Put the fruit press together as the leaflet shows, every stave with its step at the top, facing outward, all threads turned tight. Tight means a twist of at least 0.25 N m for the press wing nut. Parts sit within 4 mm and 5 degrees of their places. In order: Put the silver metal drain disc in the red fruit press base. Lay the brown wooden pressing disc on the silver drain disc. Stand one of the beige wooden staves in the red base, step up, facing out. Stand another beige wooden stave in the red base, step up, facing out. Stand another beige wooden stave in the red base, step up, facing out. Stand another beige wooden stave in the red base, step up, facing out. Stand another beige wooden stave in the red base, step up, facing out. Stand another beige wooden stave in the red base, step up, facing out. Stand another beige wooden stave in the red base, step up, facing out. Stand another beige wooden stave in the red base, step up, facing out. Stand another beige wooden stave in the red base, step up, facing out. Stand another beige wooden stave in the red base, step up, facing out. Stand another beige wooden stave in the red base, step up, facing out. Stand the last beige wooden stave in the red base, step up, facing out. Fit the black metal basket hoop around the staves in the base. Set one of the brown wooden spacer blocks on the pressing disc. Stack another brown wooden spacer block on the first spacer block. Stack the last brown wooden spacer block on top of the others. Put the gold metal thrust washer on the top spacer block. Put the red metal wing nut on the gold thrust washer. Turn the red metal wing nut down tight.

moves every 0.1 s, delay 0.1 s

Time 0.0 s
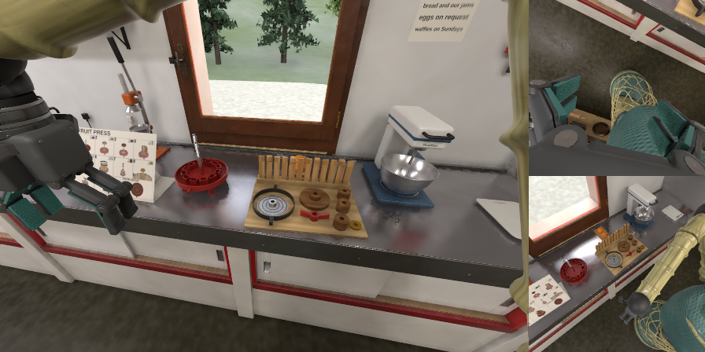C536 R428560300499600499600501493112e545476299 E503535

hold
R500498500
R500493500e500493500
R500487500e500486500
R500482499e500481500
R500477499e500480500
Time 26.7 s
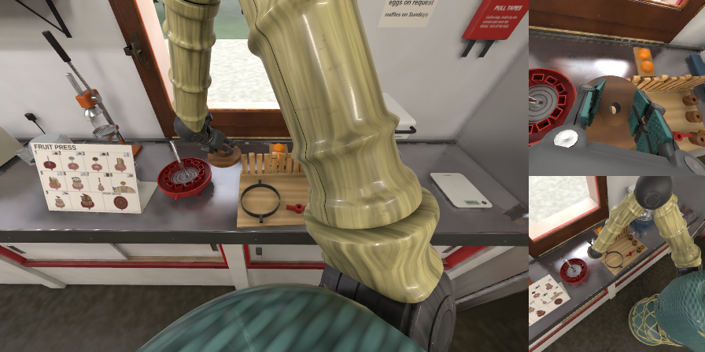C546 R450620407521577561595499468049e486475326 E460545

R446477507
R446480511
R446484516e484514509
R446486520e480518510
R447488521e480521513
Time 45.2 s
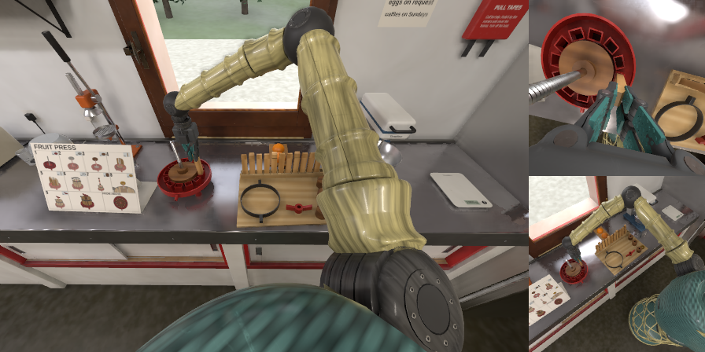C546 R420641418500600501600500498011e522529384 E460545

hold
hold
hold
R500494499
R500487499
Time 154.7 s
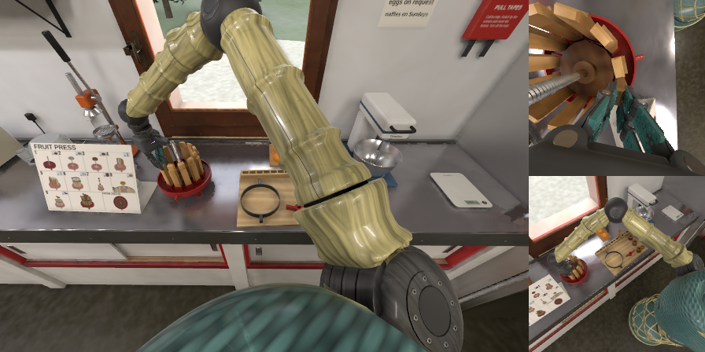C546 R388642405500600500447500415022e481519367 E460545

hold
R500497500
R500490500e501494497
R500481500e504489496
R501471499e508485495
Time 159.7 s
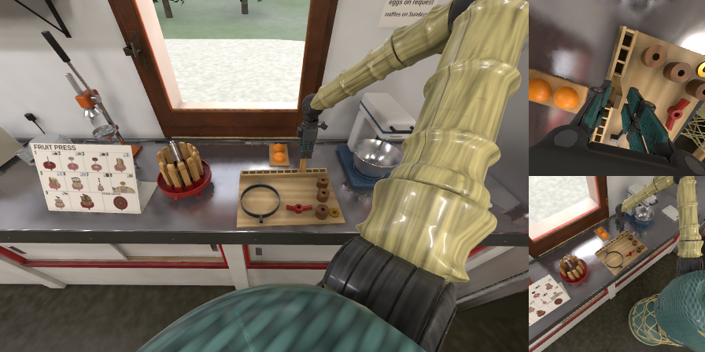C546 R545652432500600500502500400028e595513359 E460545

hold
R499499499500500500472
hold
hold
hold
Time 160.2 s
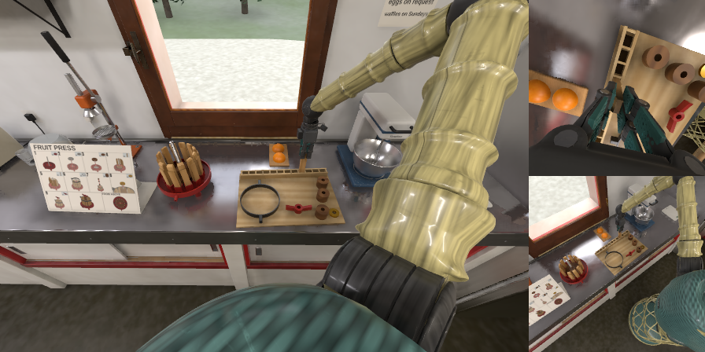C546 R544653431500600500502500400011e594513358 E460545

hold
hold
hold
hold
hold
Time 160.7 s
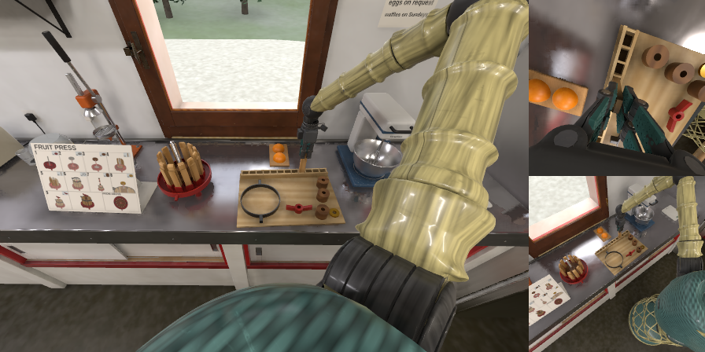C546 R544653432500600500502500400011e595513358 E460545

R499490499
R499479499e500488491
R498468499
R496461497500499500500
R487461495500496500500
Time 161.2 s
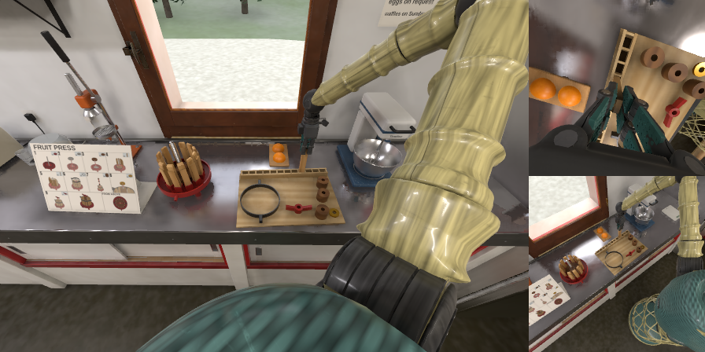C546 R544642431500600500503500400011e596506352 E460545

R475467493500491499500
R460475491500486499500e486489500
R448479489500482500500e482492505
R443481487499479500500e481495507
R443481486499479500500e479496508
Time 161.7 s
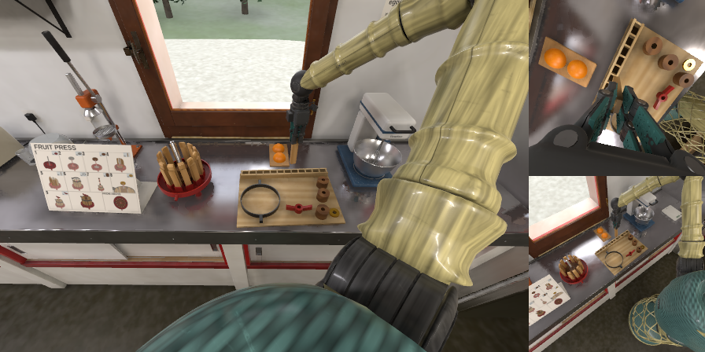C546 R525627427501600500527500404011e589500353 E460545

R444480487500479501500e479496508
R442480486500479501500e478496509
R442481486499479501500e474496509
R442481486499479501500
R443481486500479501500
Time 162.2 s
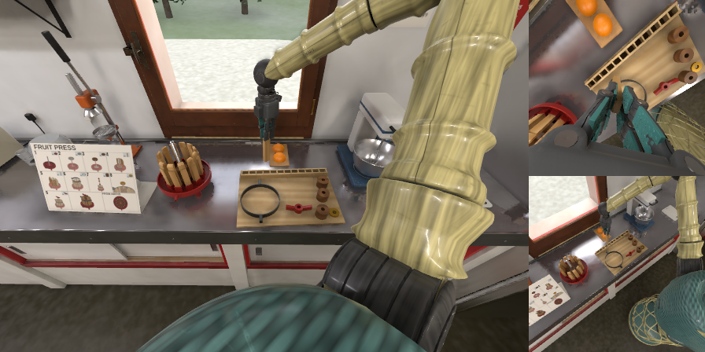C546 R493616420501600500563499422011e574497358 E460545

R443481487500479501500e469496508
R443480487500479501500e466496508
R442480486500480501500e466497508
R443481486500480500500e465498507
R443481487500479500500e463500506
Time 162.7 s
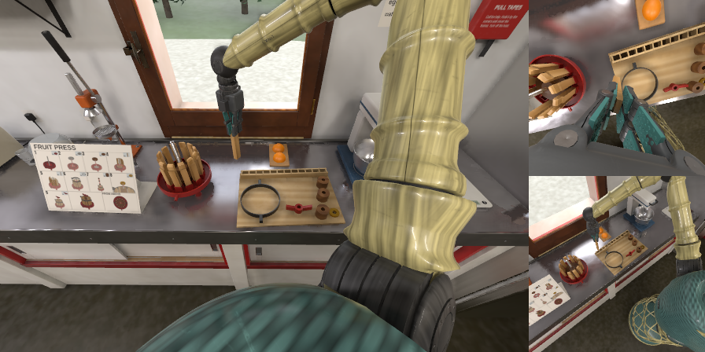C546 R465606414500600500586500450011e559495361 E460545

R443481487500479501500e462501505
R443482488499479501500e461501505
R442484490500479501500
R441486493500480501500
R441489496500479500500
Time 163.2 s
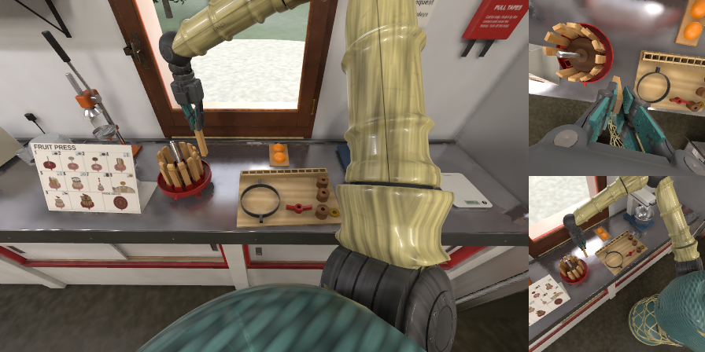C546 R430595407500600500600500492011e531497365 E460545

R441491500500479500500e451512504
R440494503500479501500e449515503
R440496505500479501500e449519504
R444502506501481501500e450521503
R450508507501483501500
